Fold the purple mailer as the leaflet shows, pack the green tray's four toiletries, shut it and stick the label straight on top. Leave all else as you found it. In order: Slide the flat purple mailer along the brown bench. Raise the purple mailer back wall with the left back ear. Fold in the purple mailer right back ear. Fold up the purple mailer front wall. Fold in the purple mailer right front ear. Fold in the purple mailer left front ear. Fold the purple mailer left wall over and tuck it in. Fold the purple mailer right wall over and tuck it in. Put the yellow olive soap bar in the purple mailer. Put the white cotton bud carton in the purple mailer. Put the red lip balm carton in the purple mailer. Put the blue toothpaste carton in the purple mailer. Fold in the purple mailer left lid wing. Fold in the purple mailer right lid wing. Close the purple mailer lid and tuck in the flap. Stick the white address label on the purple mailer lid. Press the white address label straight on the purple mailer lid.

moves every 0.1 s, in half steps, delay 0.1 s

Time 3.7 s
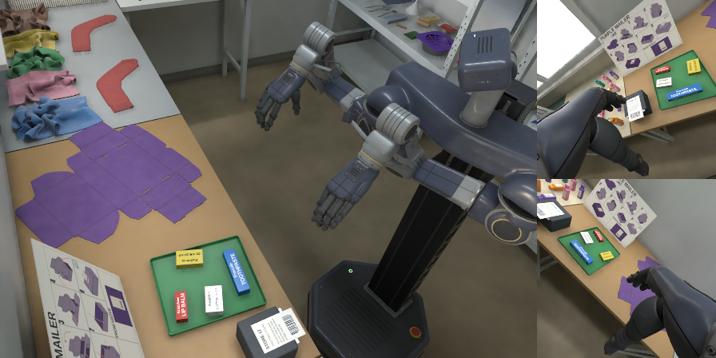C546 R517689499500600500423500437096t515488623i521606624m504606625r487607622l472604602e554693566 L545687418500600500577500563096t515512623i521394624m504394625r487393622l472396602e600693469

B509441489
B509440488
B509439488
B509437488
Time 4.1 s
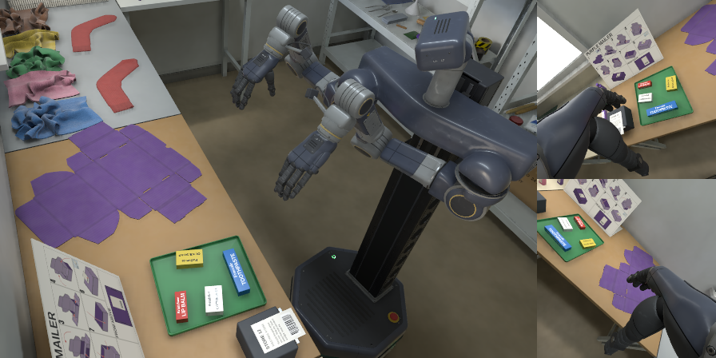C546 R501689518501600500421500439096t515488623i521606624m504606625r487607622l472604602e538693587 L526687436500600500579500561096t515512623i521394624m504394625r487393622l472396602e581693489

B509436488
B510436487
B510437487
B509437488
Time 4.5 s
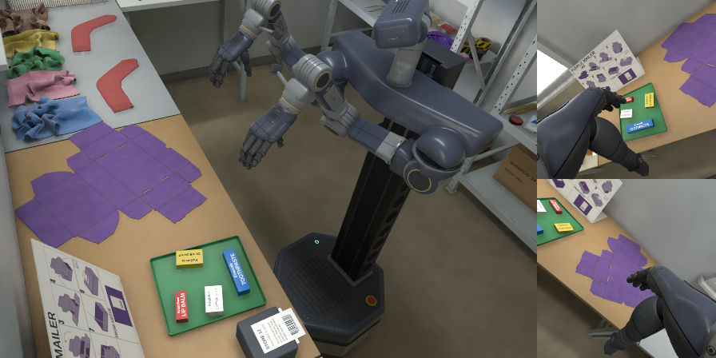C546 R480689546501600500418500443096t515488623i521606624m504606625r487607622l472604602e522693610 L501687463500600500582500557096t515512623i521394624m504394625r487393622l472396602e561693510

B509437488
B509438488
B509440488
B509442489
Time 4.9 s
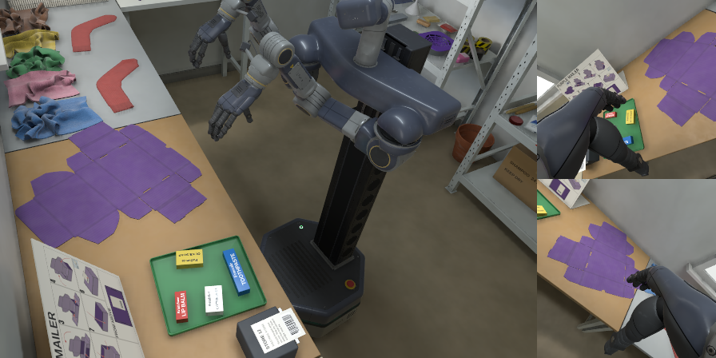C546 R463689570500600500416500446096t515488623i521606624m504606625r487607622l472604602e507693633 L481687486500600500584500554096t515512623i521394624m504394625r487393622l472396602e542693531

B508444489
B508446489
B508448490
B507451491
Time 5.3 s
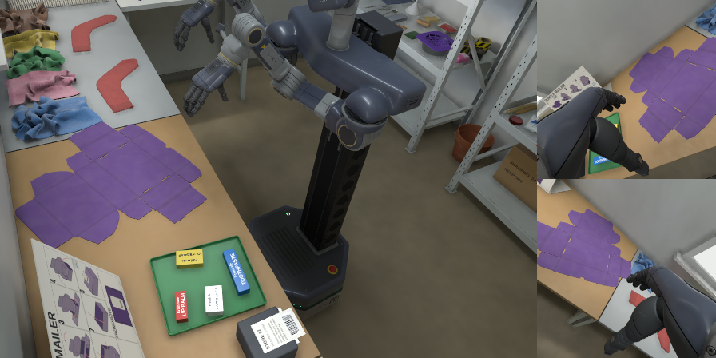C546 R450689589500600500415500448096t515488623i521606624m504606625r487607622l472604602e494693653 L466687505500600500586500552096t515512623i521394624m504394625r487393622l472396602e526693551

B506455491
B506459492
B506462493
B506466493
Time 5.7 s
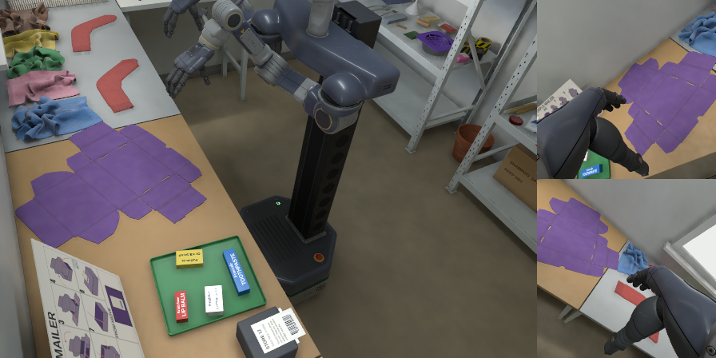C546 R437689610500600500413500451096t515488623i521606624m504606625r487607622l472604602e485693669 L451687525500600500587500549096t515512623i521394624m504394625r487393622l472396602e515693566

B505470494
B504474495
B503479496
B503484497
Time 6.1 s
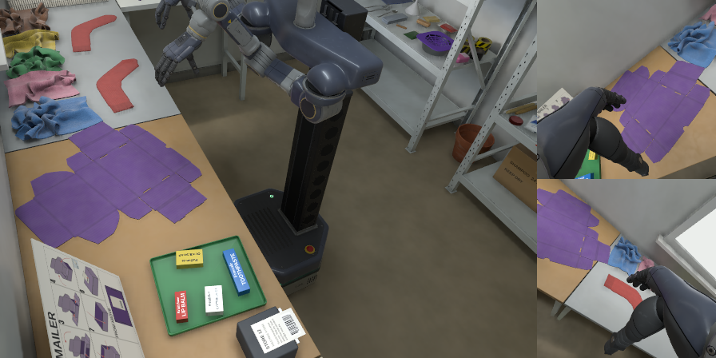C546 R431689620501600500412500452096t515488623i521606624m504606625r487607622l472604602e480693680 L443687535500600500588500548096t515512623i521394624m504394625r487393622l472396602e507693576

B502488498
B501492498
hold
hold
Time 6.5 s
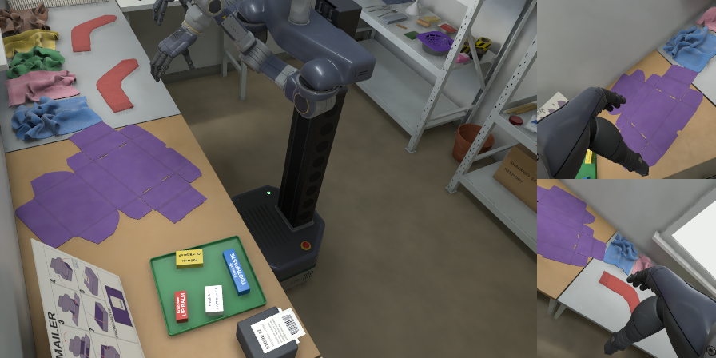C546 R429689624501600500412500452096t515488623i521606624m504606625r487607622l472604602e478693683 L440687539500600500588500548096t515512623i521394624m504394625r487393622l472396602e505693579

hold
hold
hold
hold
